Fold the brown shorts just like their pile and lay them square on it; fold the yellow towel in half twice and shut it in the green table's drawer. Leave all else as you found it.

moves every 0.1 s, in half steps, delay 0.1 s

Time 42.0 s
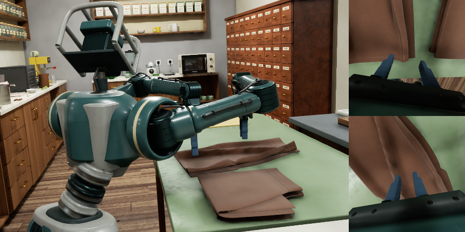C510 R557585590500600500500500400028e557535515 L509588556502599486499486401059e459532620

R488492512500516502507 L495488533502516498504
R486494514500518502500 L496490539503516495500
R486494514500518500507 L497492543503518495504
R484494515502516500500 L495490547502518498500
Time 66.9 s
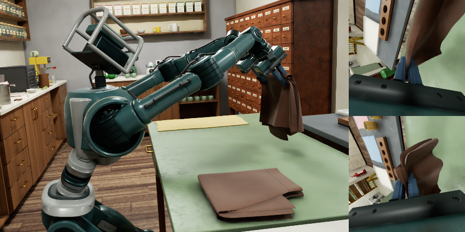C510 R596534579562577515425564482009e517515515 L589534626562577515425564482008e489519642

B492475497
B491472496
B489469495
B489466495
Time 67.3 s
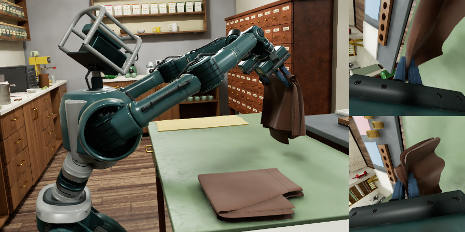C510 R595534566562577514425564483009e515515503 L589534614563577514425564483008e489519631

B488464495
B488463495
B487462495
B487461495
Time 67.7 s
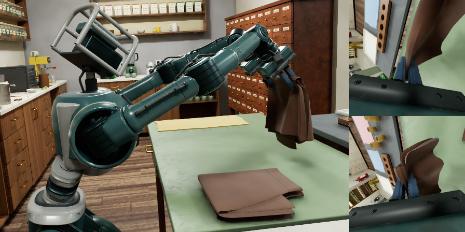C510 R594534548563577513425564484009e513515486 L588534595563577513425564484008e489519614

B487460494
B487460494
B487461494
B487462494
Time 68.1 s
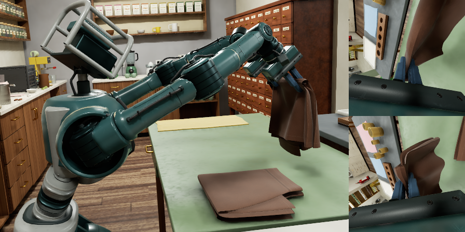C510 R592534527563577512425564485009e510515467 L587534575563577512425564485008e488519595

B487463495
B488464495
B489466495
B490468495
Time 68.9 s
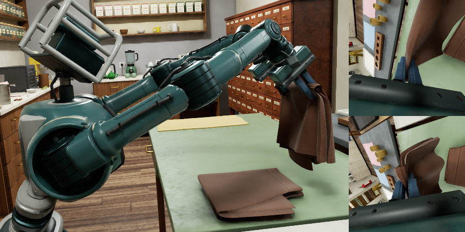C510 R588533493563577511424564488009e505515435 L584534540563577511424564487008e486519563

B495484498
B496487498
B497491499
B498495499
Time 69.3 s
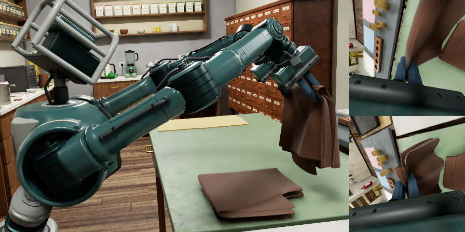C510 R587534484563577510424564488009e503515427 L584534531563577510424564488008e485519555

hold
hold
hold
hold
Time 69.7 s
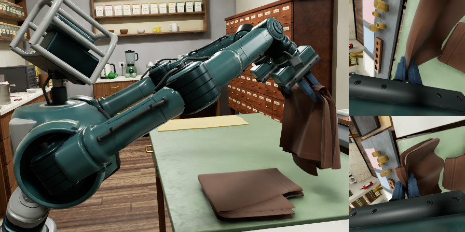C510 R587534482563577510424564488009e503515425 L583534530563577510424564488008e485519554

hold
hold
hold
hold
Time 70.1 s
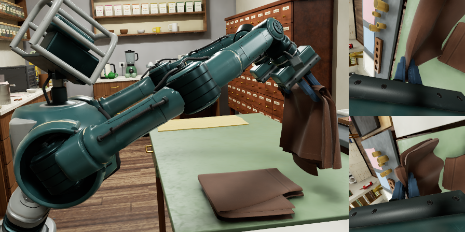C510 R587534482563577510424564488009e503515425 L583534530563577510424564488008e485519554

hold
hold
hold
hold
hold
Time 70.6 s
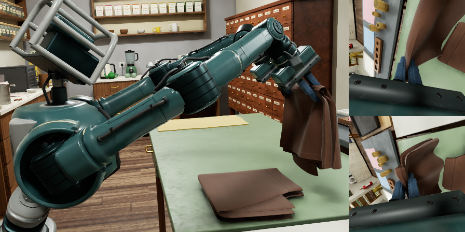C510 R587534482563577510424564488009e503515425 L583534530563577510424564488008e485519554

hold
R509508503 L509508503
R517518505 L517518505
R524532508500502498500 L524532508500502498500
R524538510 L524538510
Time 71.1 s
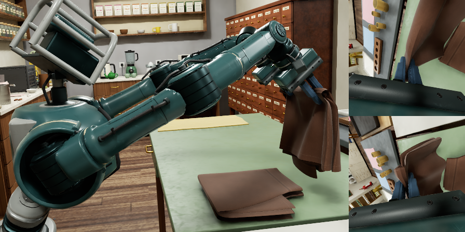C510 R589536483563577510424564488009e503516426 L586537530563577510424564488008e486521553

R520542509502504498500 L520542509500502498500
R511544506 L511544504502504498500
R498550502 L499548504
R488550500498500500500 L488550502500500500500
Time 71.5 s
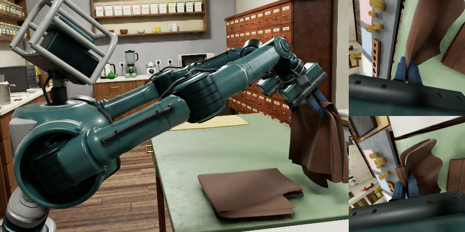C510 R593546485565576509425565490009e505521428 L589546532565576509425565491008e488526555

R480544499498500502500 L480542501498500502500
R472532500 L472530502499500504500
R461518498501500504500 L462520500e488498538
R453510495499500506500 L453512495501500504500
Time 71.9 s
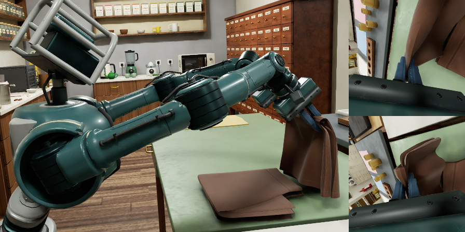C510 R588554485564577509424564490009e506523423 L584555532563577508424564490008e487530563

R448506492499500506500 L446506494501500506500
R444506493499500506500 L444506495499500506500
R444508493 L444506495499500504500
R446508492499500504500 L446506494501500504500
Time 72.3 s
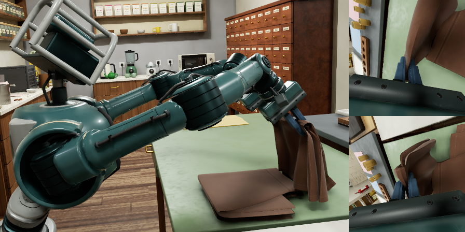C510 R577556483560579508421561489009e505522416 L573557531560579508421561489008e483529571

R448508492 L448506494
R450508492 L448508494500500502500
R450508494500500502500 L449510496498500502500e482494527
R455508495 L455510497
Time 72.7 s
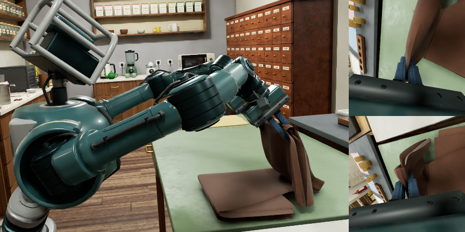C510 R566558482559580508421560489009e503520410 L562558529559580508421560489008e480529578

R471506497 L473506498500500502500
L490502500
hold
hold
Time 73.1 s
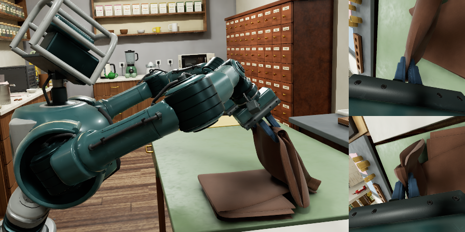C510 R561559481559580508420560489009e502520407 L558559529559581508420559489008e478528581

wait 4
L498500500
R492504499 L492504499
R483510497 L484510499502500498500
R473518494500502498500 L473518498501500496500
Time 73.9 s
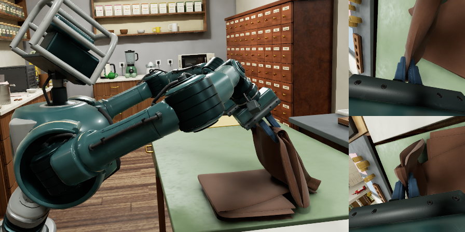C510 R560559481559581508420559489009e502520407 L557560529558581508420559489008e477528581

R467524493501502496500e493496483 L467524497501500496500
R463526496501500496500 L463528498501500496500
R463526496501500494500 L463528496501500494500
R465530494499500494500 L465530498501500494500
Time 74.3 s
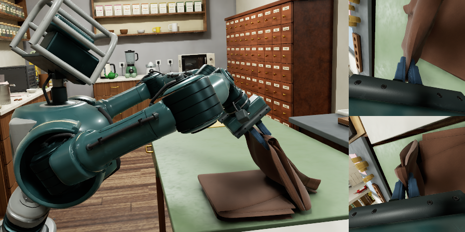C510 R554564481561579508422561490009e501520403 L551564528561579508422562490008e475530585

R467530493499500494500 L467530497501500494500
R469530495501500494500 L469532497501500492500
R469532495501502492500 L469532497501500492500
R469532495501500492500 L469532497501498492500
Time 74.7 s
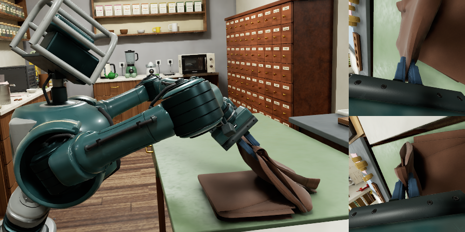C510 R547570480565576509425565490009e501521401 L543571527565575508425566490008e473532589

R467530495501500492500 L467532497503498491500
R467530495503500491500 L467530497503500491500
R467530495501500492500 L467530499501500492500
R467530493501500492500 L467530497501500492500e497508505
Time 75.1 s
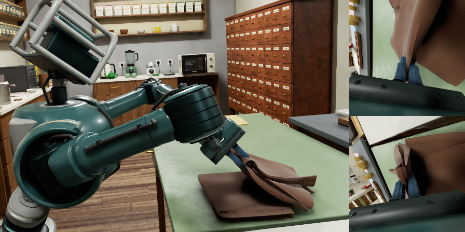C510 R541576479569572509429569491009e501524400 L537577526569572509429570491008e472536591

R465528496501500492500 L467530497503500491500
R465528494501500492500 L465528498502500489500
R465528496500502490500 L465528498500500490500
R465528496500502490500e511506517 L465528498501498492500
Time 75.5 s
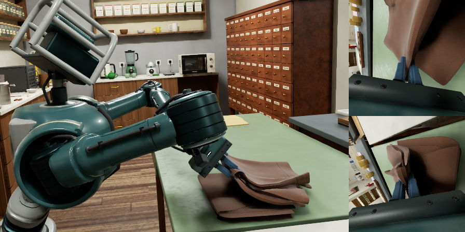C510 R533583478574567510434574491009e502526400 L530584525574566510434575492008e472538592

R467526495501500492500e509506517 L467526499503498491500
R473522494501500494500 L471520499503500491500
R479516495501500494500 L480516499
R489508498 L490508500
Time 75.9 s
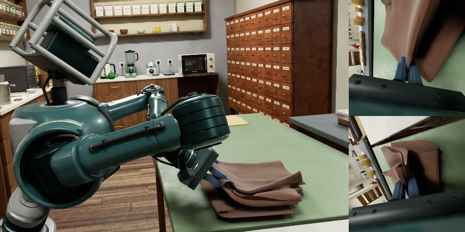C510 R526588477578562511439579492009e504528404 L523589524578561510439579492008e473542592

R496502499
hold
L500500502
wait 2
R500502498 L498502502
R498506498 L498506502502498498500
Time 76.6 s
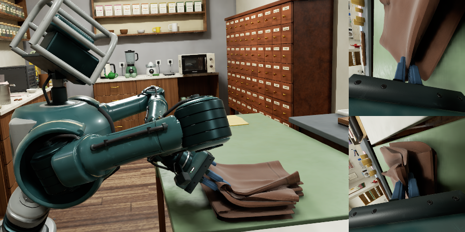C510 R525589477579560511440580492009e505529405 L521590524579561510440579492008e473543592

R498510498 L496508503
R498512498500500498500 L496510501
R496512501 L496512501500500498500
R496512501498502498500 L494512503
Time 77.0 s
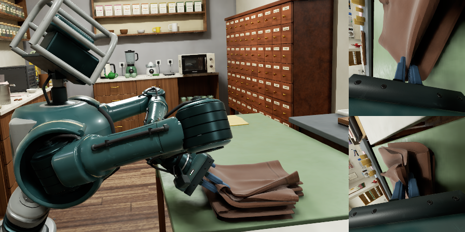C510 R524591477579560511440580492009e506530405 L521591524579560511441580492008e474544592

R498510500 L494510503502498498500
R498506498 L496506503
R500504498500500500500 L500504500
L500502502
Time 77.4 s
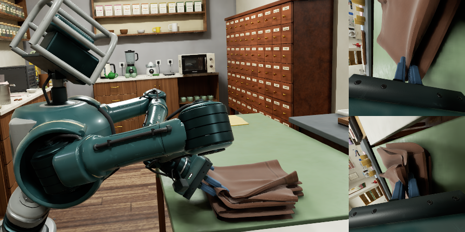C510 R523593477580559510441580492009e506532407 L519594524580559511442581492008e474545591

R500500500
hold
R500498500500500500507 L500500502500500500507
R504496499 L504498501
